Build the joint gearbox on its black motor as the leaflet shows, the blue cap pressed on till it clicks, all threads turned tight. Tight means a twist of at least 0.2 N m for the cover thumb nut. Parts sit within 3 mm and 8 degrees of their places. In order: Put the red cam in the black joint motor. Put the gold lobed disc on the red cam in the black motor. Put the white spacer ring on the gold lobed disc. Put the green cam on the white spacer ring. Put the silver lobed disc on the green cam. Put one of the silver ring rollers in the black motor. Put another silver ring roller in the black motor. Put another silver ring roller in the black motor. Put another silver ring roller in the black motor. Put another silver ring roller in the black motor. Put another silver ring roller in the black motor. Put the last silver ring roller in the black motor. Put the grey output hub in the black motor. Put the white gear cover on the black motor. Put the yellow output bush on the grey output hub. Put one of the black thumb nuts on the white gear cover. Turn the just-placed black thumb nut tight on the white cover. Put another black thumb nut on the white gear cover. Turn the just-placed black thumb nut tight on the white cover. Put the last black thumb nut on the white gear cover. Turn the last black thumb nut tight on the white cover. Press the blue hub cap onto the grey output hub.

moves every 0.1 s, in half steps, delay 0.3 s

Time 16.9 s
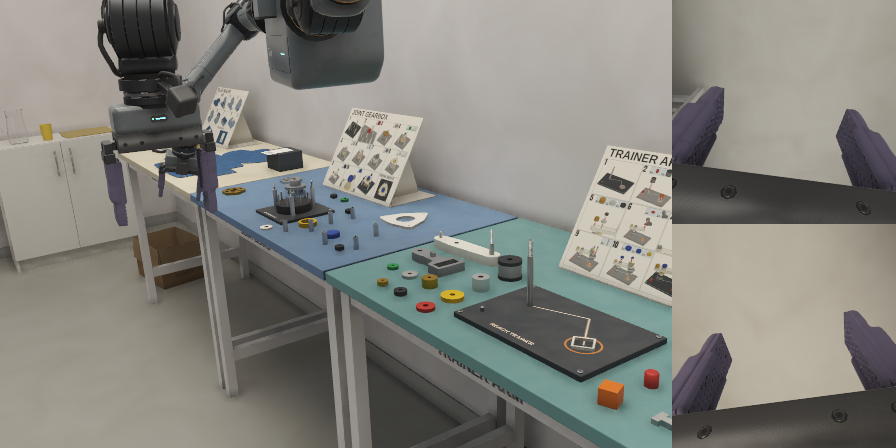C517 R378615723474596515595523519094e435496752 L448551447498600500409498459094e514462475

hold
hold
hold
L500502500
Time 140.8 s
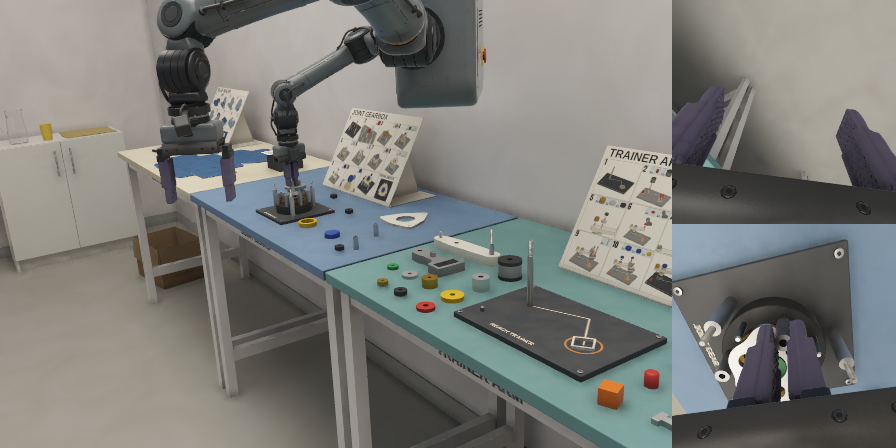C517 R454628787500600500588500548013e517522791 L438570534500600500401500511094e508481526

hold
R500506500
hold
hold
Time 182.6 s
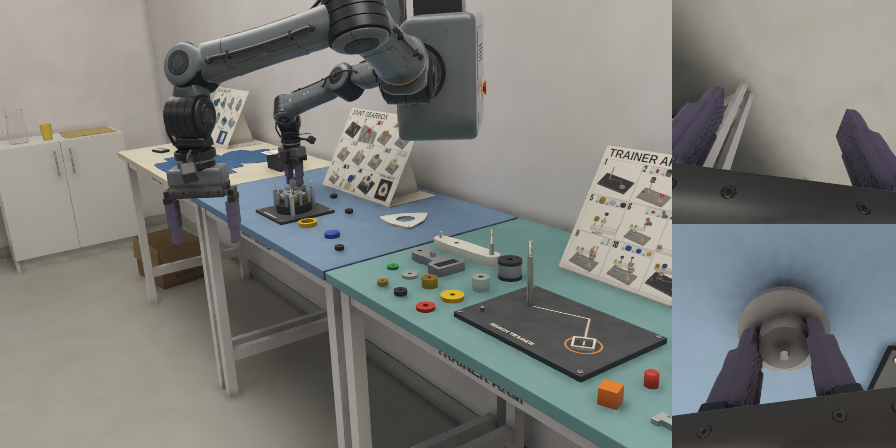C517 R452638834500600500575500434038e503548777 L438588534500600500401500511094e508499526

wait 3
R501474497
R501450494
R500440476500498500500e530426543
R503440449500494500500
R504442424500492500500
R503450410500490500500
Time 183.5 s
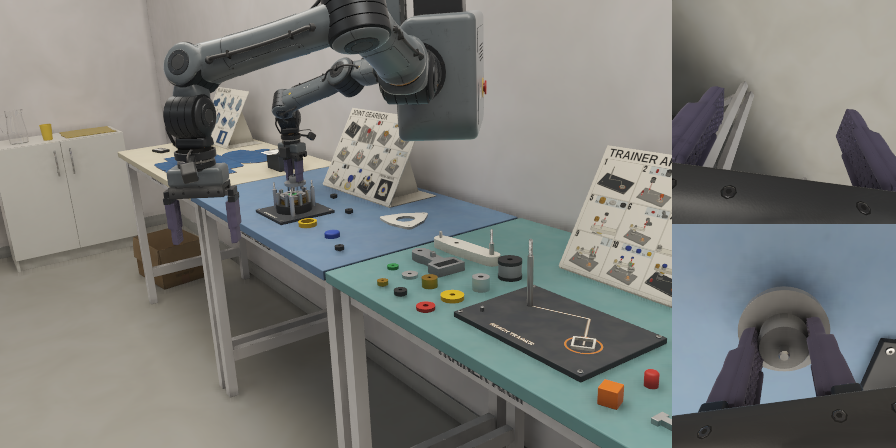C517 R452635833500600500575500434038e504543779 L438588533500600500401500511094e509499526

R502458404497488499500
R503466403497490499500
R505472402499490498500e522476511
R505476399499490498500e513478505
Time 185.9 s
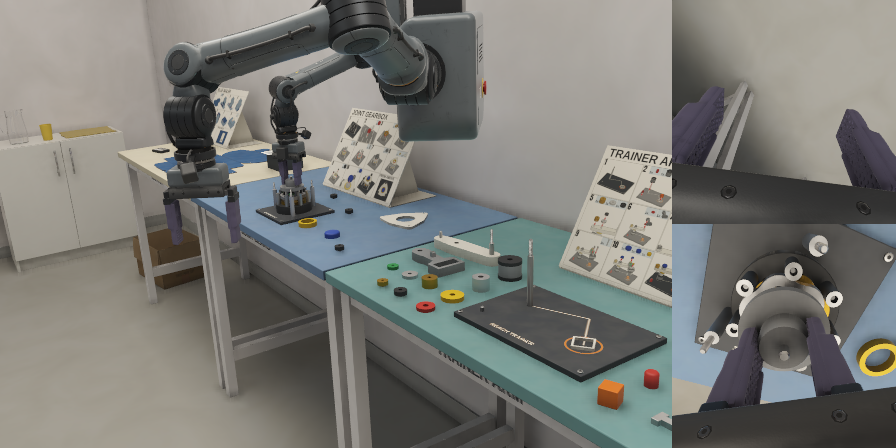C517 R454624775500600500588500452038e519526792 L438588534500600500401500511094e509499526

hold
R500500500
R502504499
R502504499
R500504500
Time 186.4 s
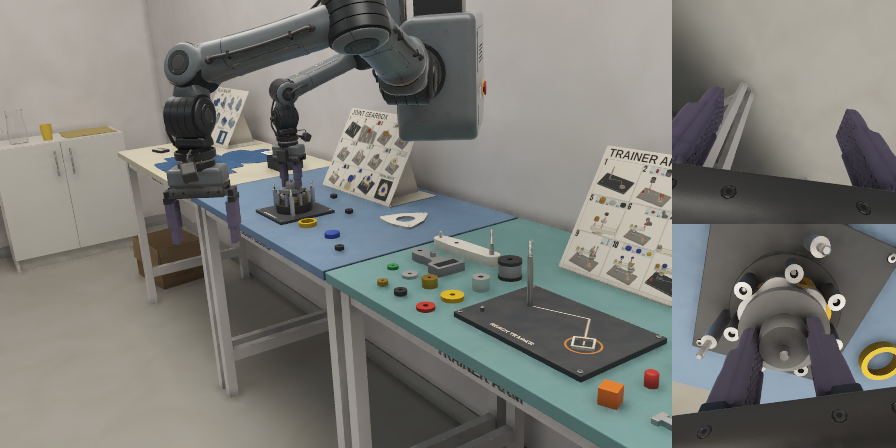C517 R454626775500600500588500452038e519527792 L438588534500600500401500511094e509499526

R500504500
R500504500
hold
hold
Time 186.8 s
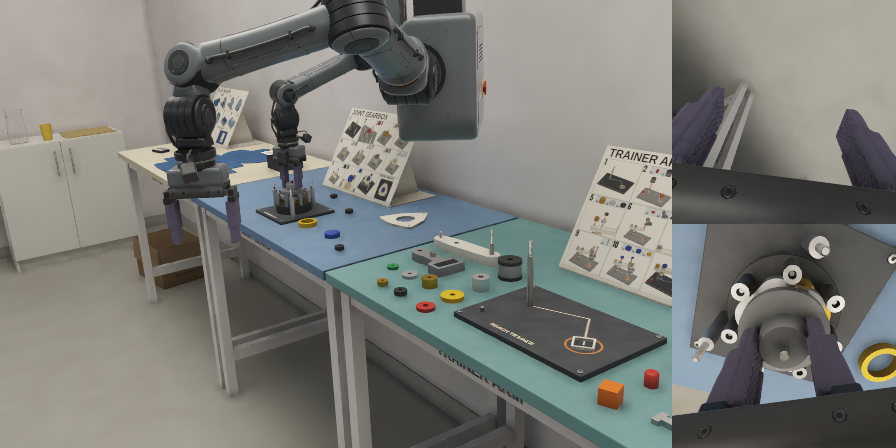C517 R455627775500600500588500452038e519528792 L438588534500600500401500511094e509499526

hold
R498500501
R498504501
hold
R500502500
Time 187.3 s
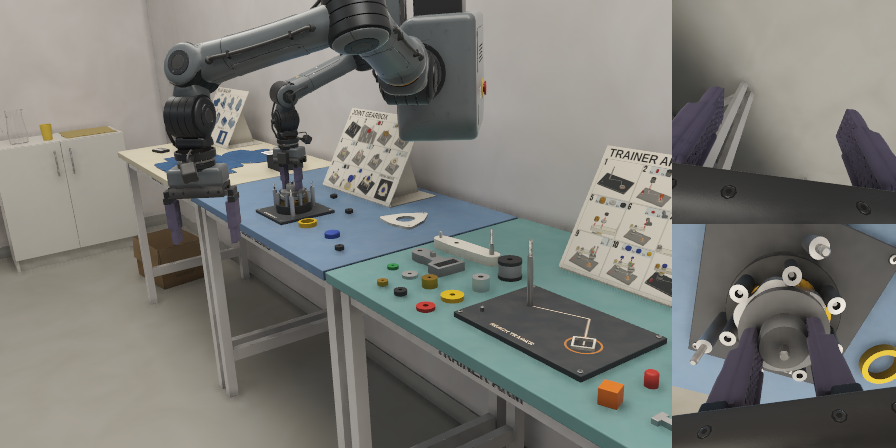C517 R455628775500600500588500452038e519528792 L438588534500600500401500511094e509499526

hold
hold
hold
R500502500498500501510
hold
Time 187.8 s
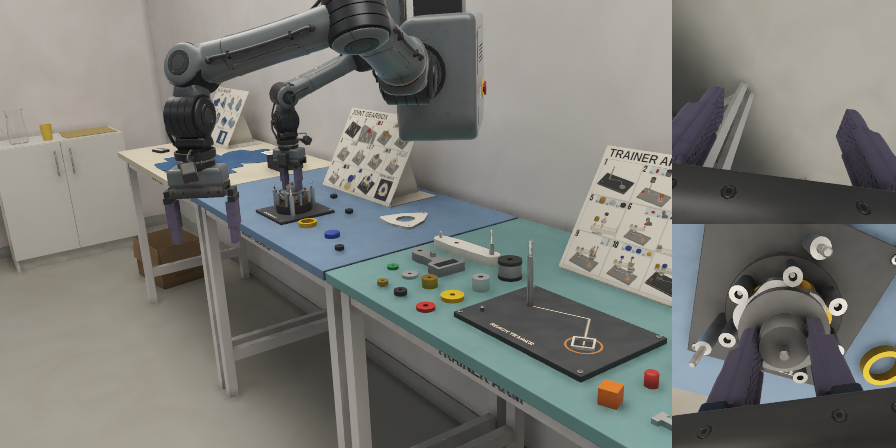C517 R455628775500600500588500452038e519528792 L438588534500600500401500511094e509499526

hold
hold
hold
hold
R500488500
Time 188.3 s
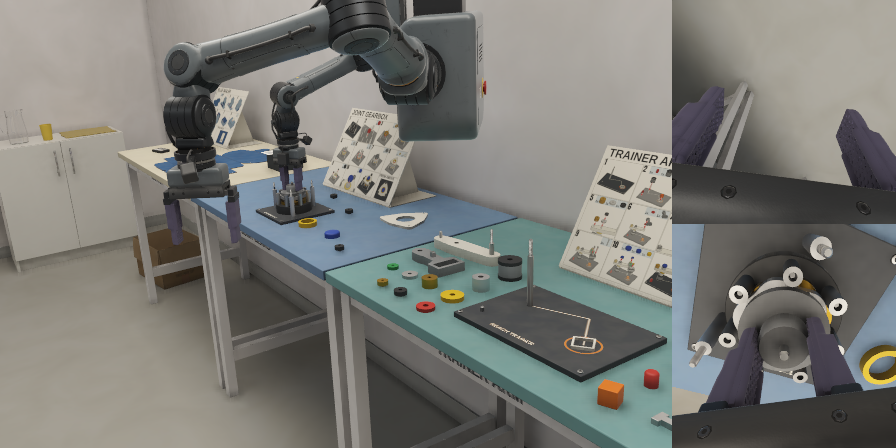C517 R455628775500600500588500452038e519528792 L438588534500600500401500511094e509499526

R500468500
R498450501e506470501
R500442500
R500456500
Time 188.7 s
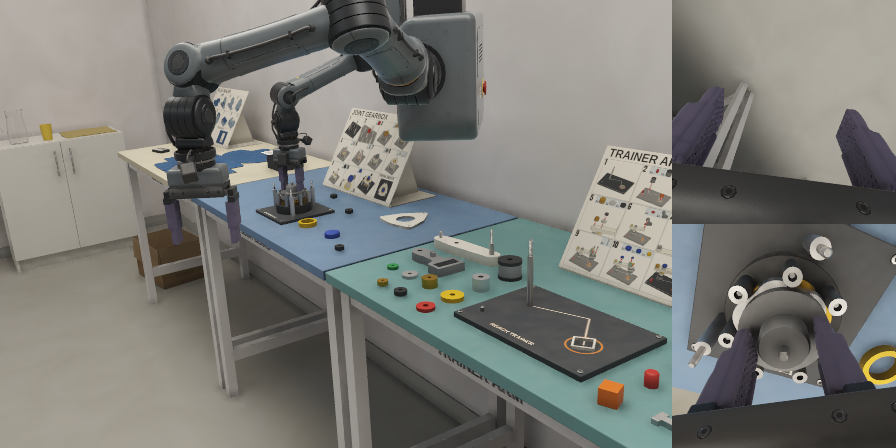C517 R455628775500600500588500452048e519528792 L438588534500600500401500511094e509499526

R501480502
R500496500
hold
hold
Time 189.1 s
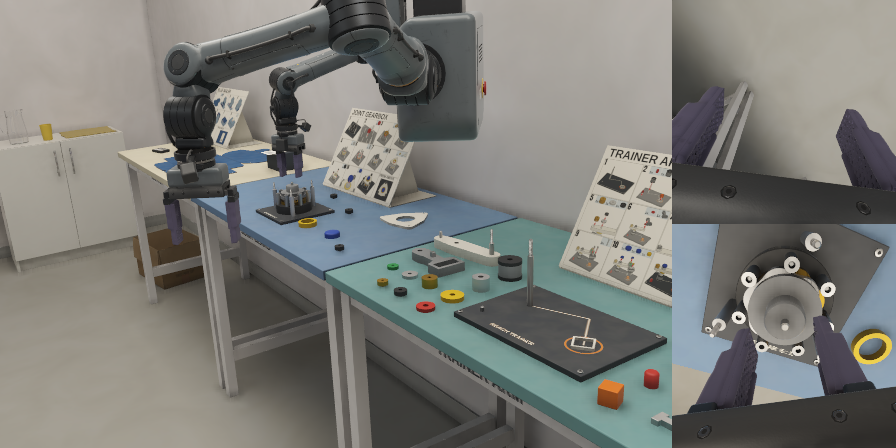C517 R454618775499600500588500452048e521522793 L438588534500600500401500511094e509500526

B501502498
B503510493
B505520484
B508530476
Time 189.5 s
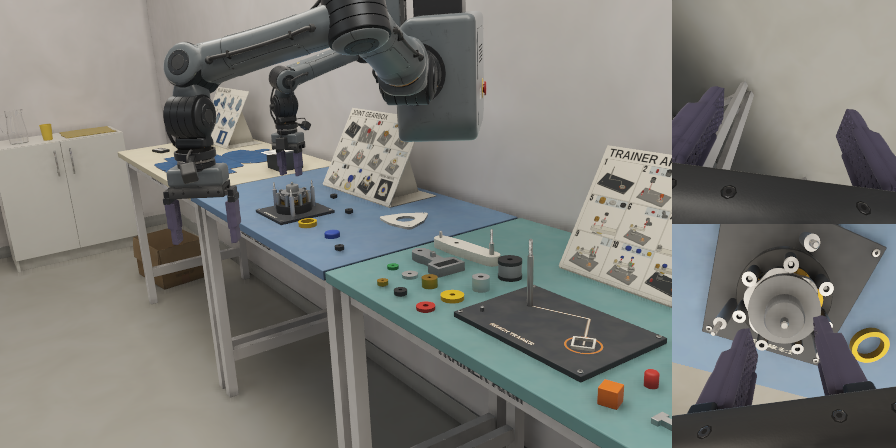C517 R455616775500600500588500452048e521522793 L438588534500600500401500511094e509499526

B512539468
B514547462
B516554457
B518558453
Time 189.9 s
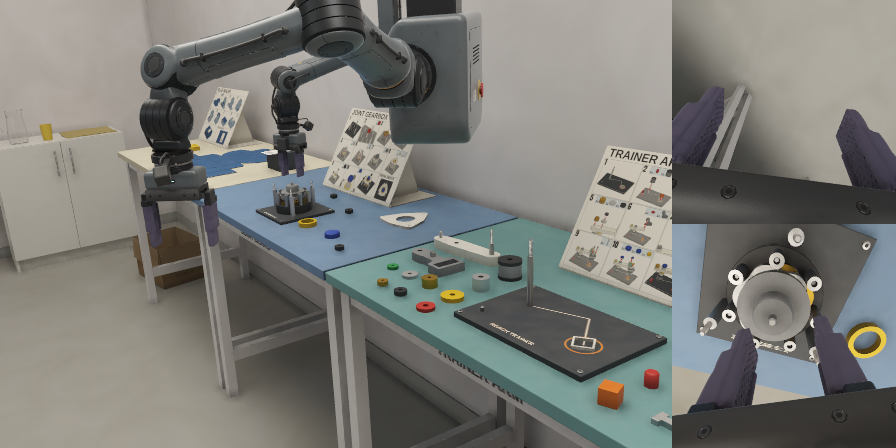C517 R456616772500600500585500447048e523522788 L426589532500600500401500517094e499499521

B519561450
B520562449
B520561450
B519559453
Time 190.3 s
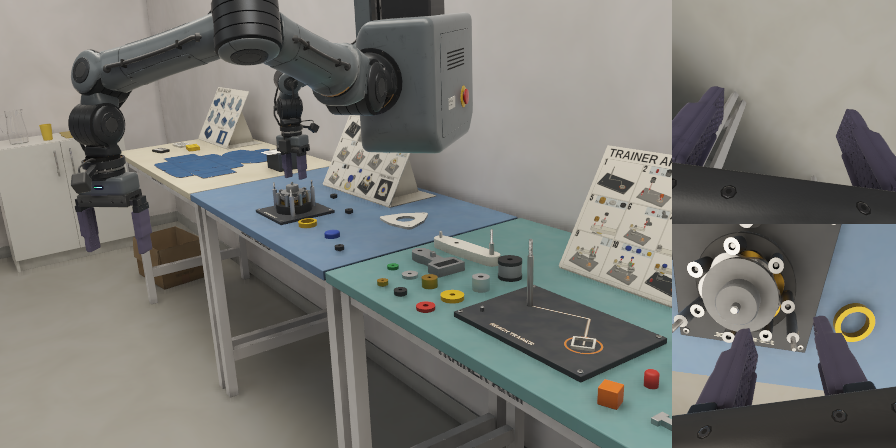C517 R459617764500600500578500438048e527522771 L400588530500600500404500528094e468499510

B517555456
B515549460
B512542465
B510534472
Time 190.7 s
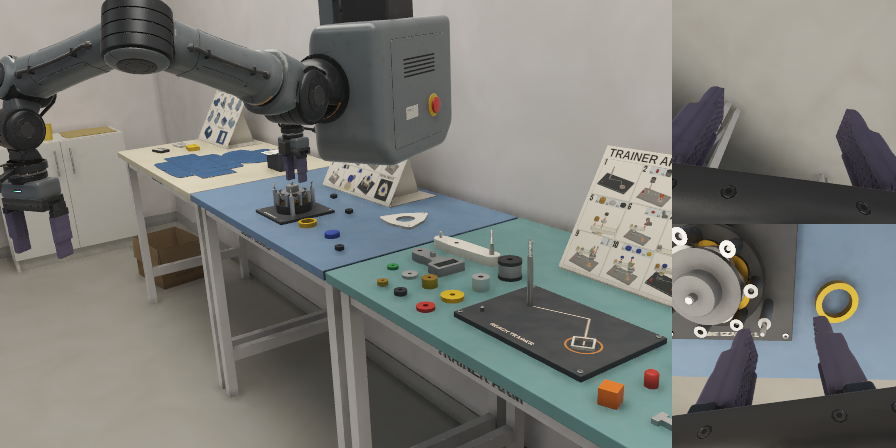C517 R460616754500600500566500425048e529522750 L362588532500600500410500544094e431499502

B507524480
B504514489
B501505495
B500500493
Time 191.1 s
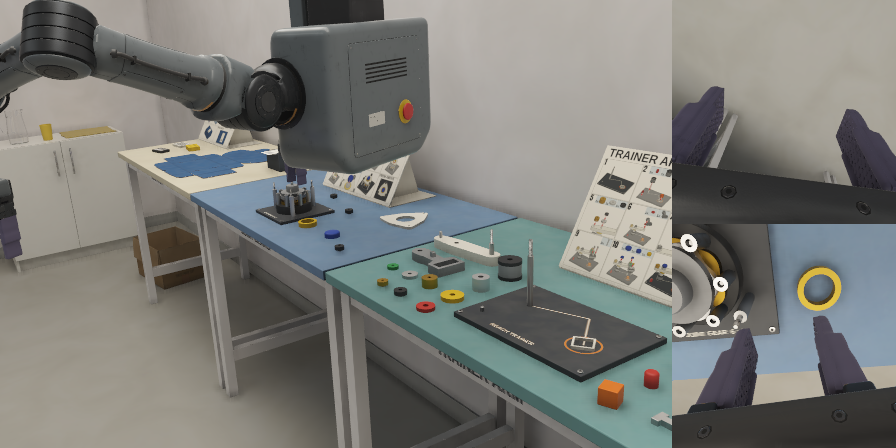C517 R461616748500600500559500419048e529522736 L343588536500600500415500552094e404499500

B500499483
B500500472
B500500462
B500500453
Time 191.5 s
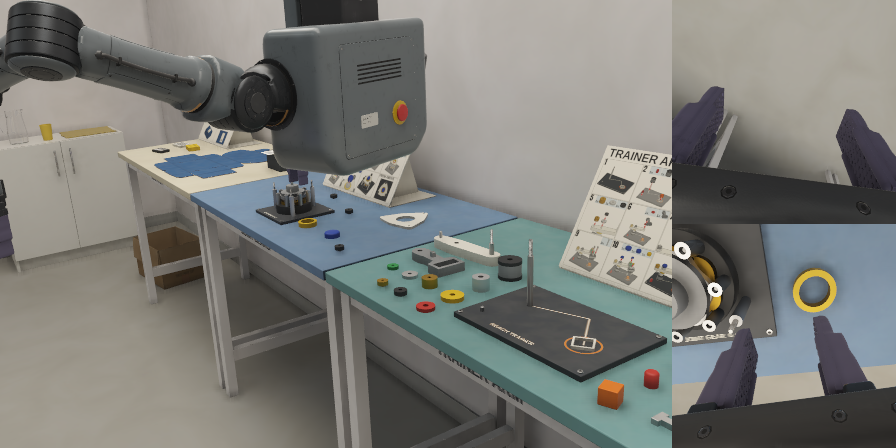C517 R463616747500600500556500417048e530522733 L338588540500600500417500555094e398499500

B500500444
B500501437
B500501432
B500500428
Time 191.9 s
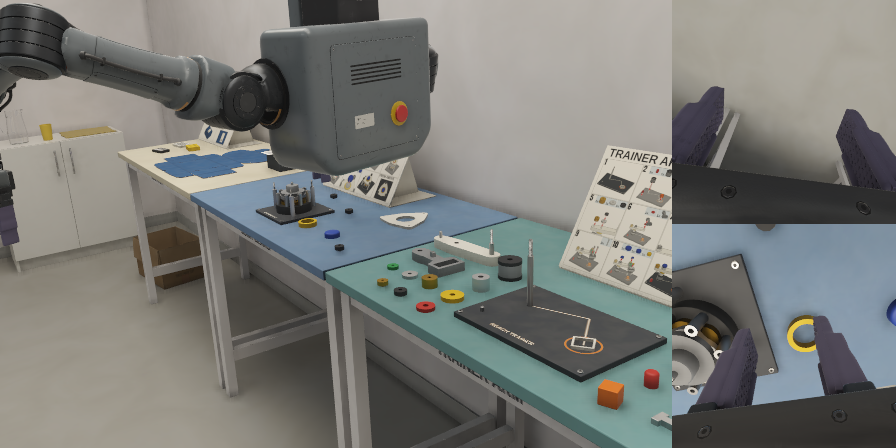C517 R483616751500600500545500411048e545522729 L332588562500600500424500565094e388500513

B500500425
B500500423
B500500423
B500500424
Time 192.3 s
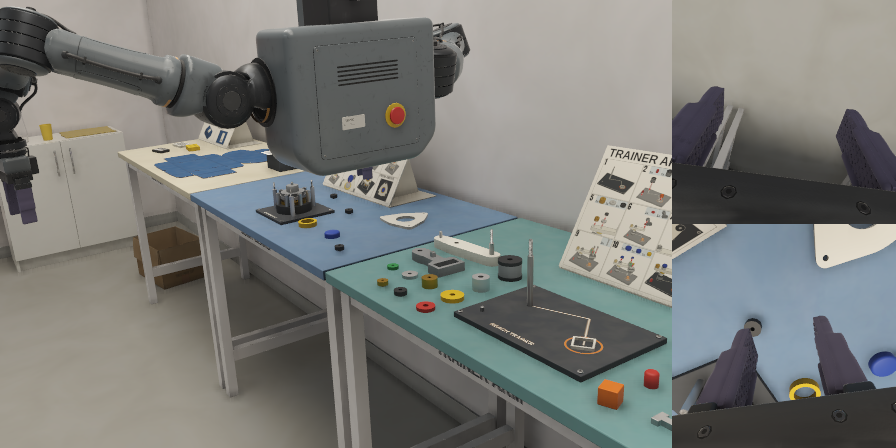C517 R512616752500600500528500404048e572522717 L329588594500600500438500578094e373499538

B500500427
B500500432
B500500437
B500500444
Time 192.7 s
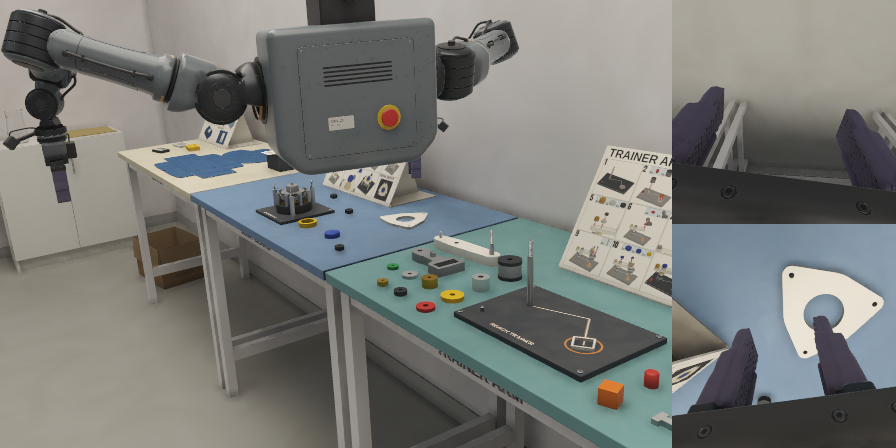C517 R553616744500600500501500400048e599522697 L335588640500600500461500592094e363499571

B500500453
B500500462
B500500472
B500500482
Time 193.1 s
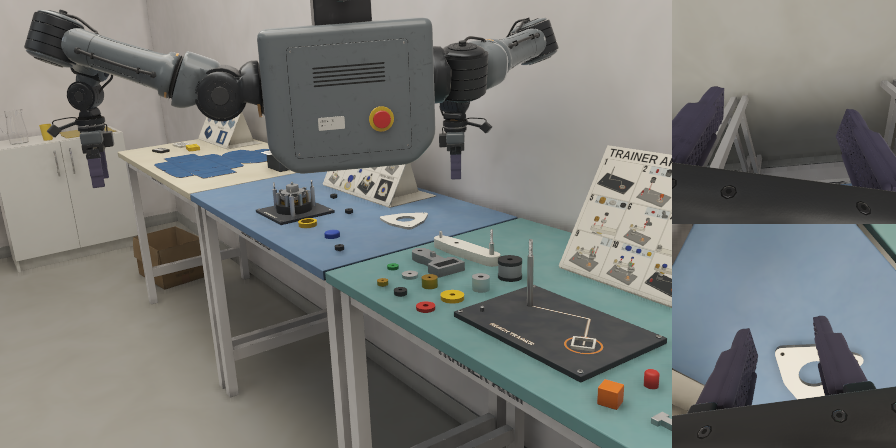C517 R580616732500600500483500402048e617522676 L346588670500600500479500598094e361499599

B500500492
hold
hold
hold
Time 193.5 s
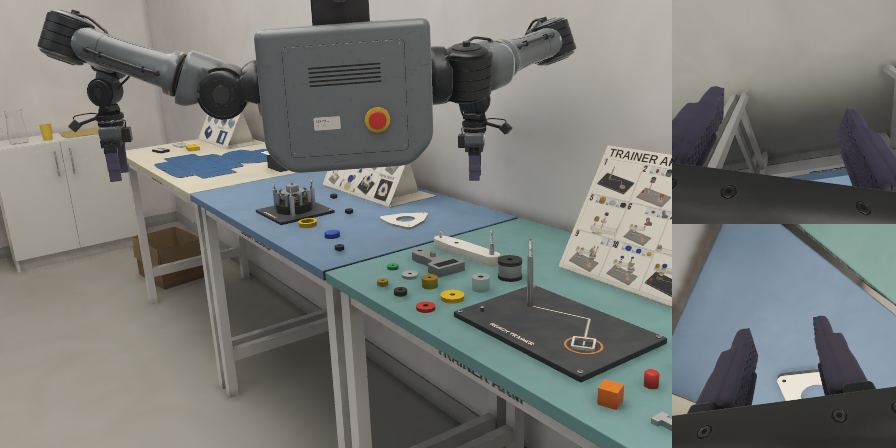C517 R590616725500600500475500403048e624522665 L352588682500600500486500599094e362499611

hold
R500480500
R500462500e501474494
R500454500e498462494
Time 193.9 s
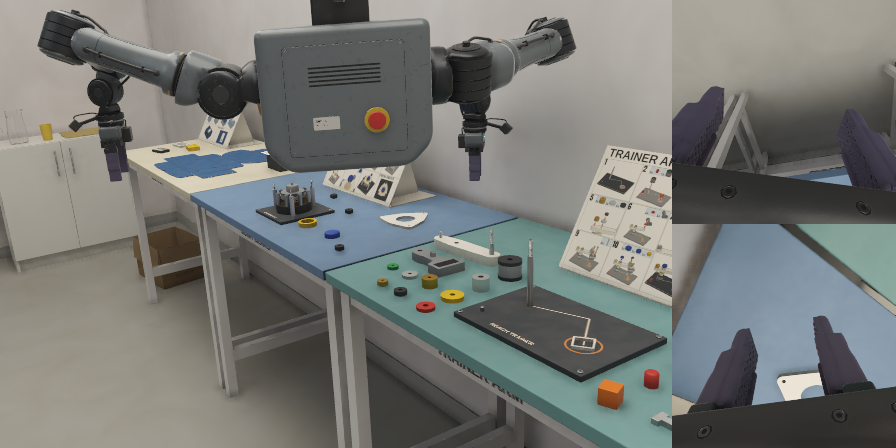C517 R590616725500600500475500403048e624522665 L352588682500600500486500599094e362499612

R500456500e498468494
R500460500e499478496
R500466500e498478497
R500478500e498482497
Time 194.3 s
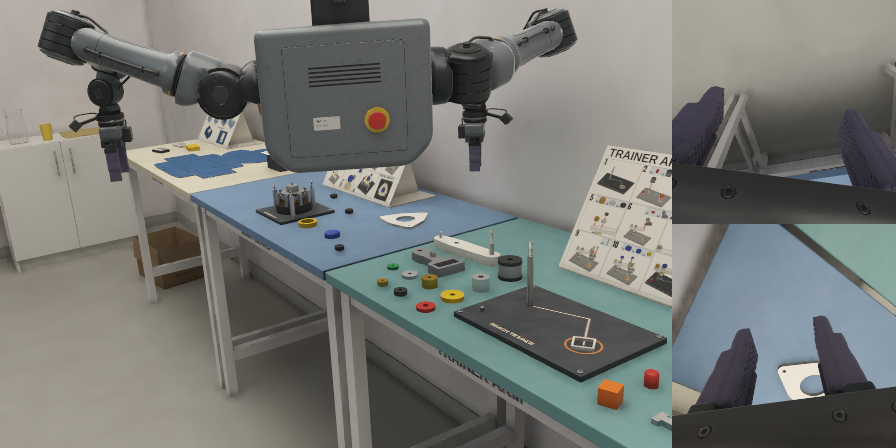C517 R590610725500600500475500403048e624517664 L352588682500600500486500599094e362500612

hold
hold
hold
hold
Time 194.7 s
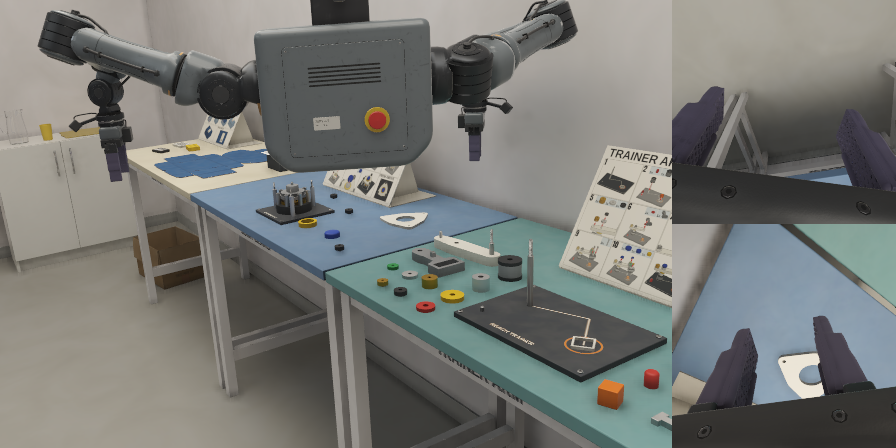C517 R590602725500600500475500403048e624513663 L352589682500600500486500599094e362500612

L502502499
L502508496501498497500
L505514494499494496500
L512522492499490496500
L516530491500488493500
L522536490500488490500e486538487
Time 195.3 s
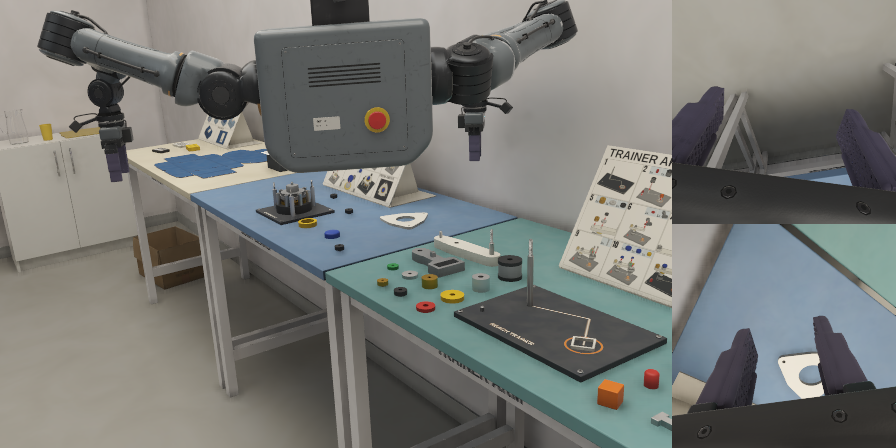C517 R590602725500600500475500403048e624513663 L352589682500600500486500599094e362500611

L531542488499486488500e485544486
L540550491500484486500e486550490
L551554496499484484500e487556495
L563556500499484484500e489558498
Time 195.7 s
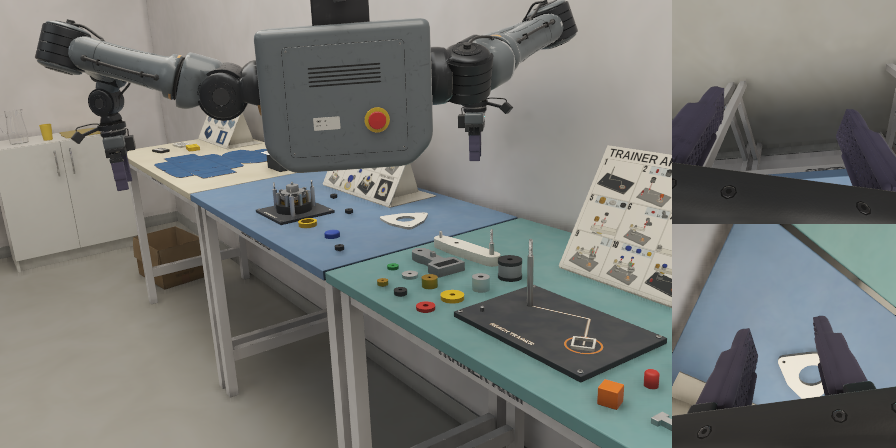C517 R590602725500600500475500403048e624513663 L356595680506600500477501597094e360506609

L576558504497486482500e491564504
L590556511496488481500e493570515
L603552516495490482500e498570526
L613546519495492482500e501570533
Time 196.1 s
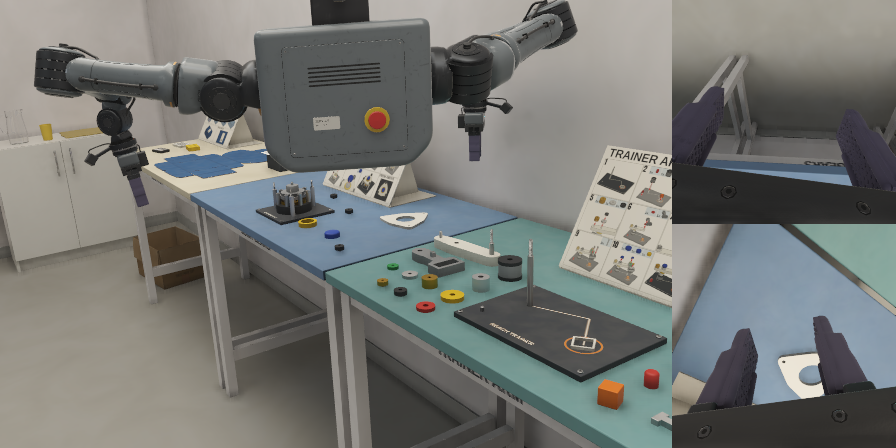C517 R590602725500600500475500403048e624513663 L367607679518598501466506594094e357518608

L622538522493494483500e505568543
L629530525493498486500e512562555
L639518528494502487500e518556568
L637512522495504489500e522544570
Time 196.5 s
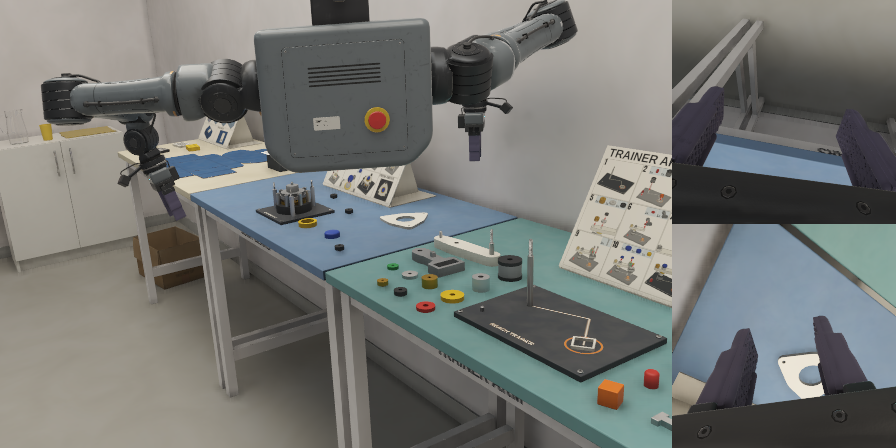C517 R590602725500600500475500403048e624513663 L389619682531595499460514590094e356533613

L633504517495506493500e526532572
L628494513496508498500e533524582
L622488508496510501500e538512586
L609486502498510504500e542502585
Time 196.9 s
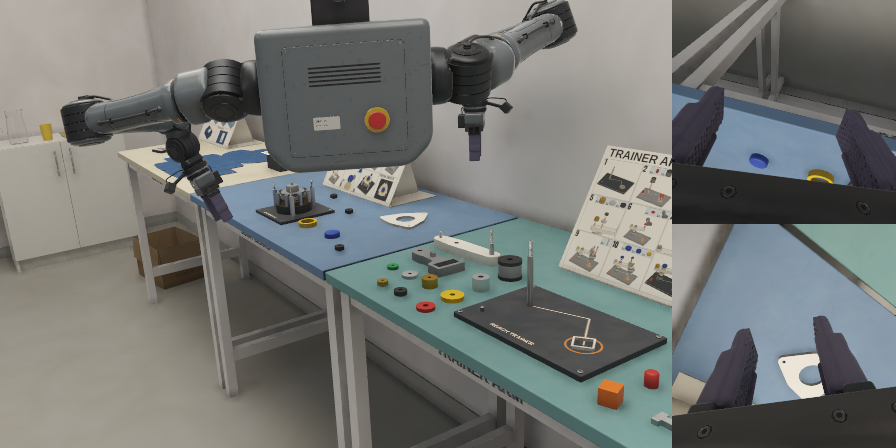C517 R590602725500600500475500403048e624513663 L415623687540592494461522589094e360546627

L595486497498512508500e543486582
L583484493501512512500e546476580
L569484491503510515500e550472575
L554486490504510517500e550464568
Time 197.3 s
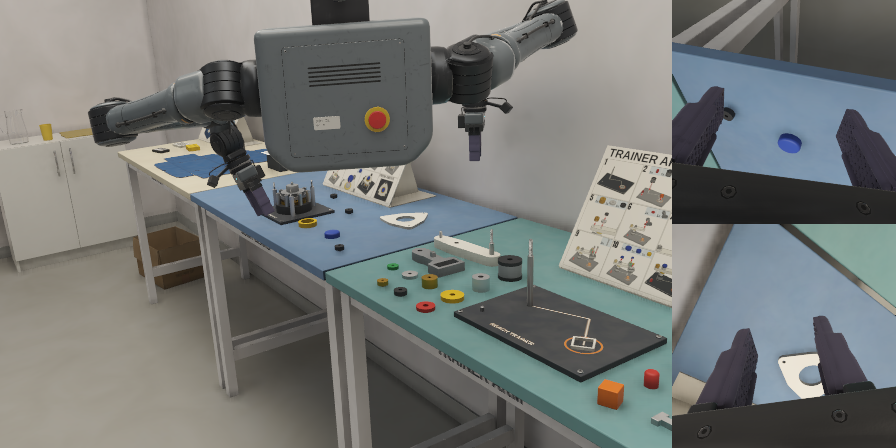C517 R590602725500600500475500403048e624513663 L446622689539591488468525591094e368549646

L540488491507508517500e545454559
L529490492508506519500e544454550
L518490495508506519500e546454546
Re500500500 L510492498507506517500e542452536
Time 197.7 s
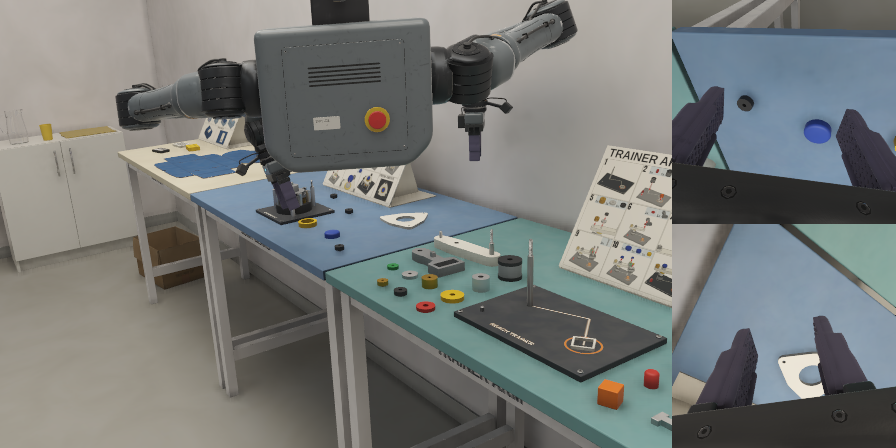C517 R590602725500600500475500403048e624513663 L462619687527595487473520594094e379542663

L503494498509504516500e535454529
L497494499509502516500e536460524
L496492501507502514500e528462519
L496494501505502511500e524474513
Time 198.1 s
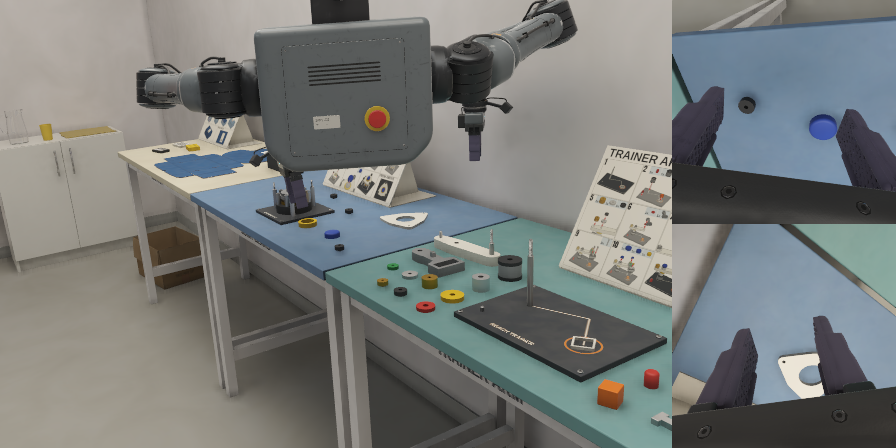C517 R590602725500600500475500403048e624512663 L467617686513599493475511596094e389532673

L495496503506500508500e518478509
L496498501503500505500e511486505
L498496501502500503500e505490504
Le507496503
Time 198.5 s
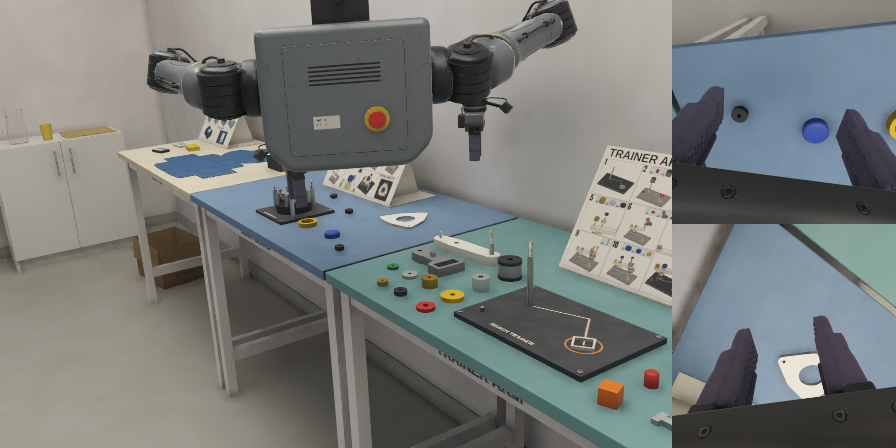C517 R590602725500600500475500403048e624513663 L466615686503600498476502597094e395524677

hold
hold
hold
R482516513500486500468 L530508518499496498462e536486517
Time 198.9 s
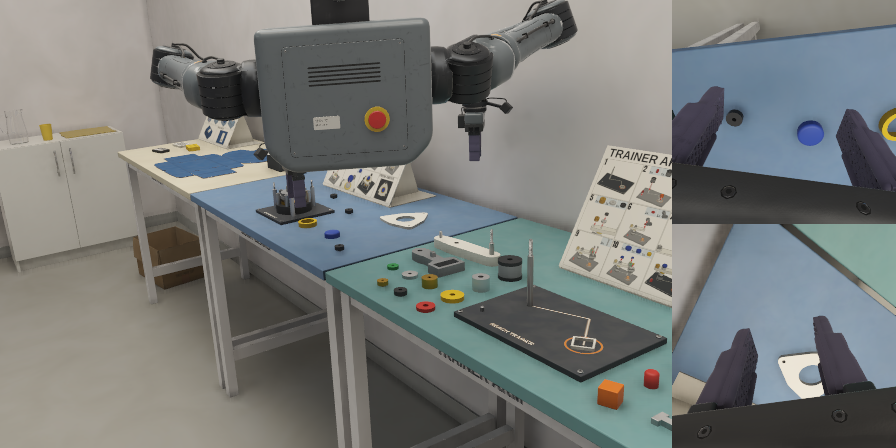C517 R590602725500600500475500403048e624513663 L465615686500600500476500597094e397522678

R462536526500470500500 L558516538499492498500e569486533
R450548537500460500500 L575518552500490500500e581502539
R445556540500456500500 L585522553500488500500e589516538
R442562540502454499500 L589526555500486500500e596522533
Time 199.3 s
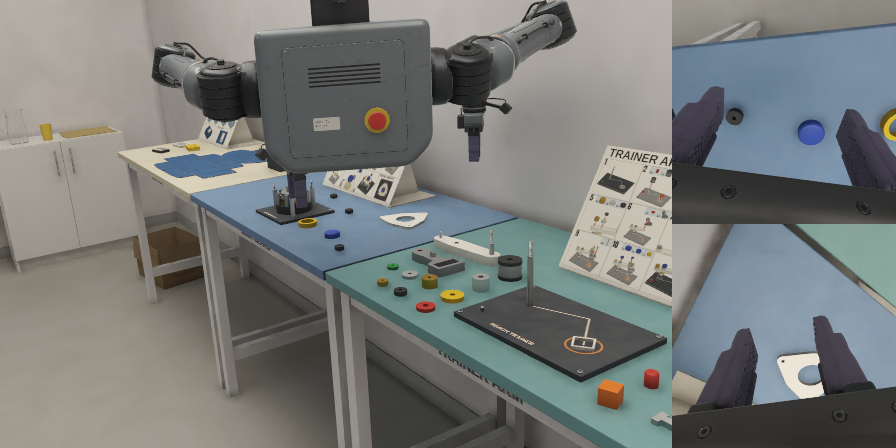C517 R588604726499600500479500402048e622513665 L468616687500600500474500597094e400520679

R442564540502454499500 L589528555502486499500e593522525
R445564540501456502500 L590528557502488499500
R447566536501460502500 L589530555502488499500
R456564531502466499500 L589532555502488499500
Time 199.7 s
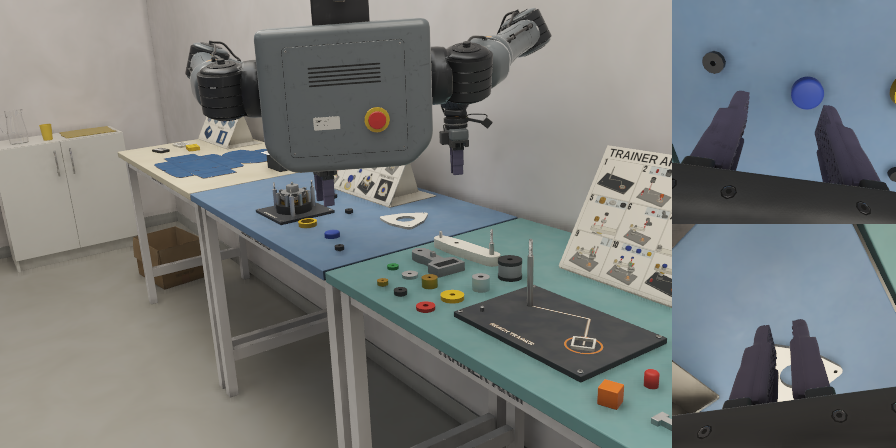C517 R578614734500600499508499400016e610517676 L483620698500600499467501594056e420523687

R464560525502472499500e450548523 L586536554500488500500
R476550519501480502500 L581540551500488500500
R487542509501490502500 L574544546502490499500
R495524503502496499500 L552544532502492499500
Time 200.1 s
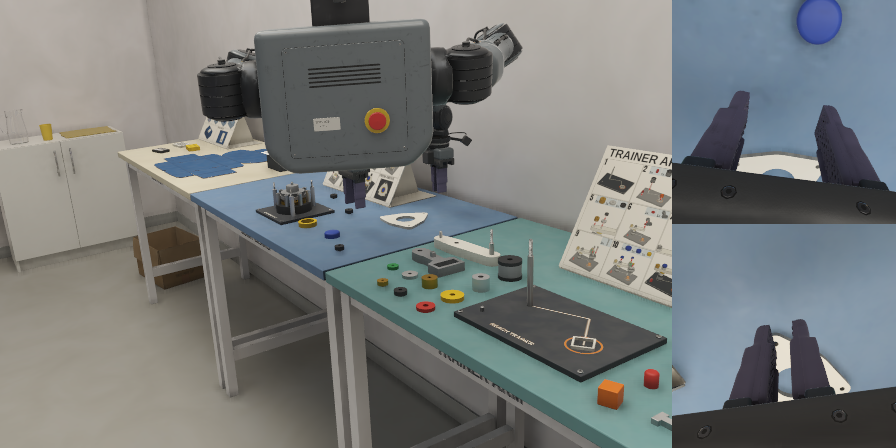C517 R565631743500600499542499409016e595526685 L506627712500600500457500590056e442529690

L531538520
L512524511
hold
hold
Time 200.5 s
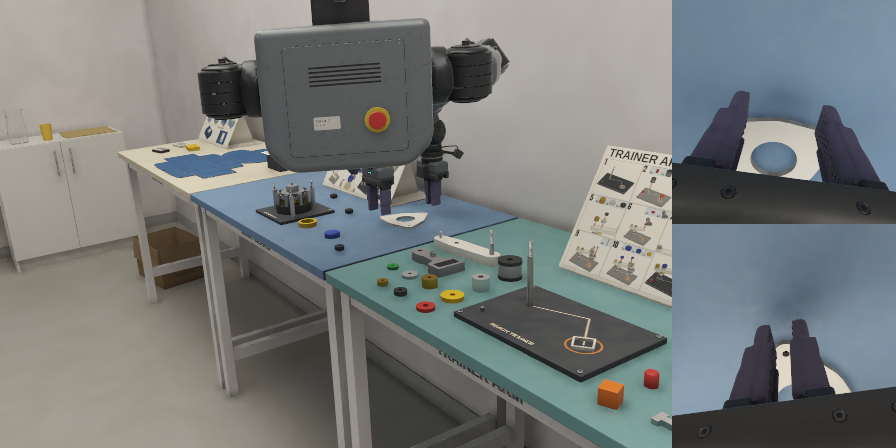C517 R562640745500600500551500414016e589533687 L521637721500600499450501587056e463538687

hold
hold
hold
R502500499
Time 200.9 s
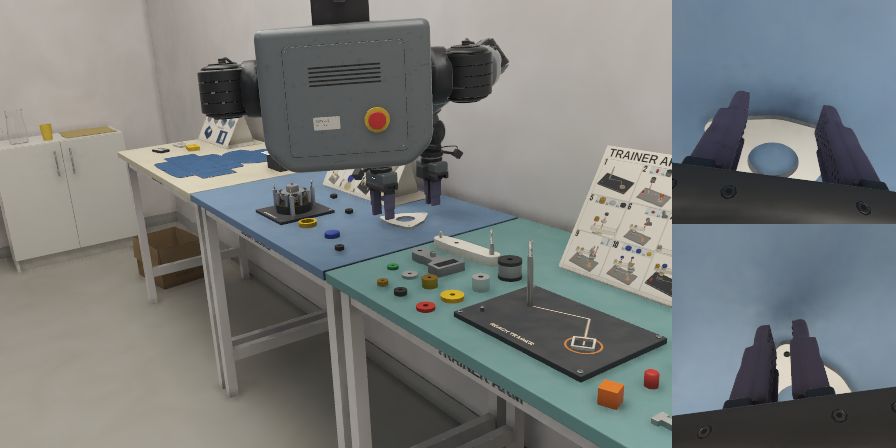C517 R562640745500600500551500414016e589533687 L523640722500600499450501586056e466540686

hold
hold
hold
R492516498500494500500 L508516502500494500500
R483530497500490500500 L515532504501490502500
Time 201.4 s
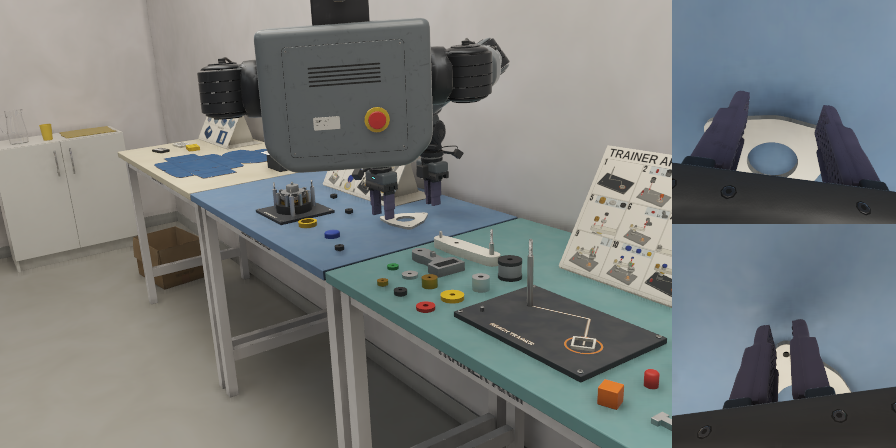C517 R562639745500600500551500414016e590533687 L523640722500600500450501586056e466540686

R486536497 L511536502501492502500
R494530499 L506530501
R497518499 L502516503
R494504499 L505504504
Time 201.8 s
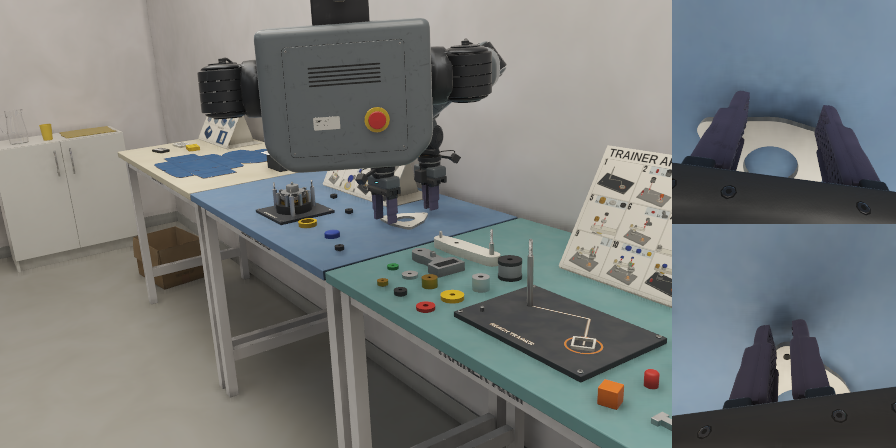C517 R560644745500600500555500416016e588535687 L525644723500600500446500584056e470543684

R492500496 L508500504
R494500495 L508500504
R493500493 L508500504
hold
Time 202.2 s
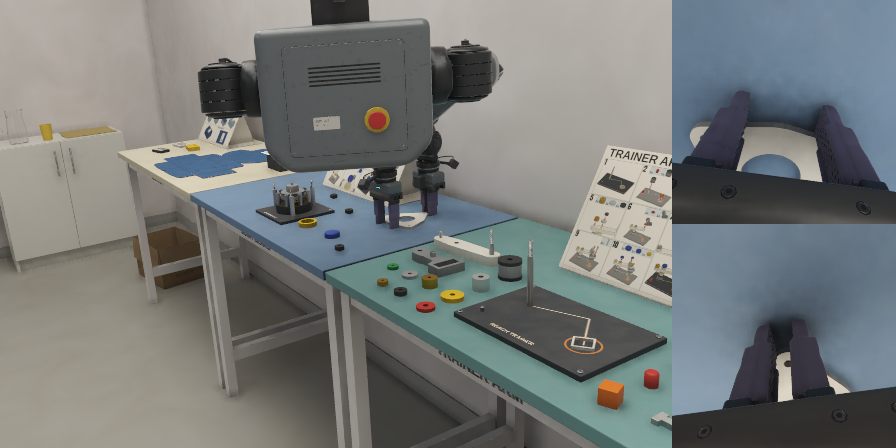C517 R559647745500600500555500416016e586538687 L526647723500600500445500584056e473546683

hold
R491482494 L507480503
R491458494 L507458503
R492436498 L507436507
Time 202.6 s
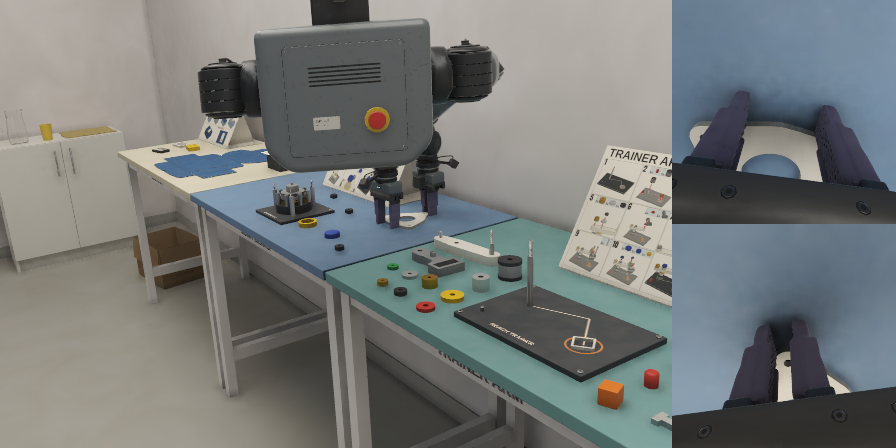C517 R559647745501600501554500416016e587538687 L526647723499600499445500584056e474546682

R492426498 L507424507e479446512
R492420496 L506418505e481442511
R491420494 L505416504e482448510
R491420494 L508416504e487444506
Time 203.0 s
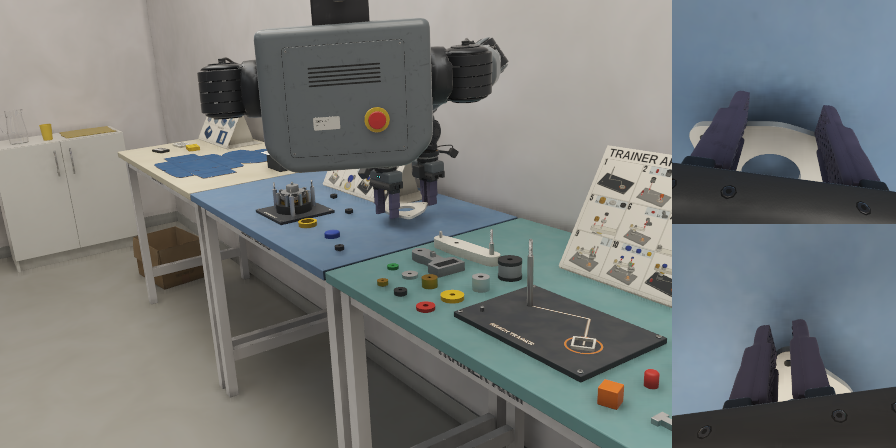C517 R559637745501600501554500416016e589532687 L526637723499600500445500584056e472541684

R491420494 L506416505e487432502
R491418494 L506416505e489432498
R491418494 L508416504e493432493
R492418496 L508416504e498434490
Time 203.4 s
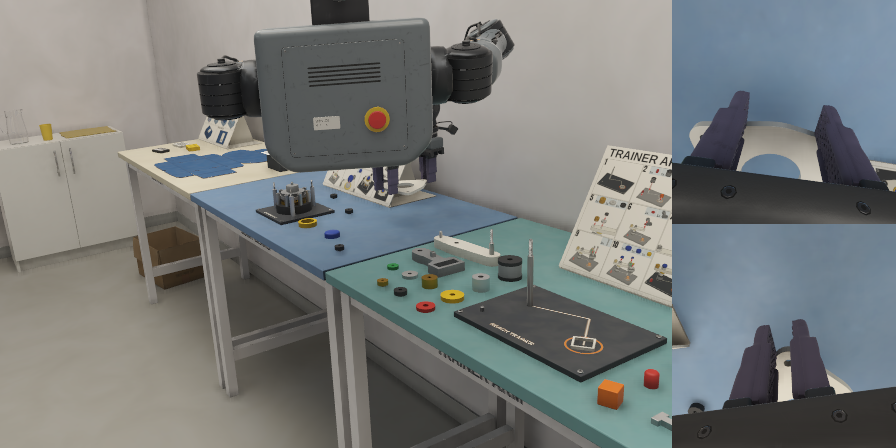C517 R559619745501600502554500416016e592522685 L526620723499600500445500584056e468529686

R491420494 L506416505e497432485
R491418494e494450487 L505416504e497438485
R491418494e487440485 L506414505e499440481
R492420496e484444484 L506416505e501440477
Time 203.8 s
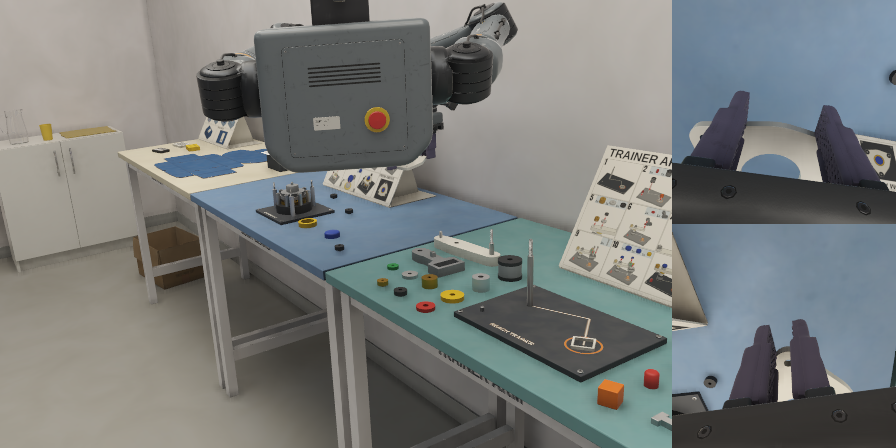C517 R559601745501600501554500416016e594512683 L526602723499600500445500584056e467515684

R491422494e483448485 L508420504e503442473
R491436494e483454485 L507434503e506450477
R492454496e485468489 L508452504e505466482
R492476496 L506472505
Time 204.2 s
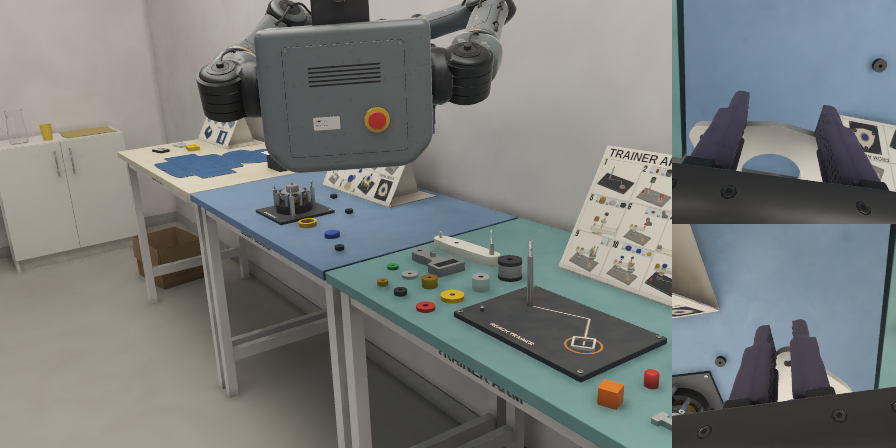C517 R559586745501600501554500416016e592500680 L526586723499600499445500584056e467501680

R491492494
R491498494
hold
L506498505502500496500 B500500501
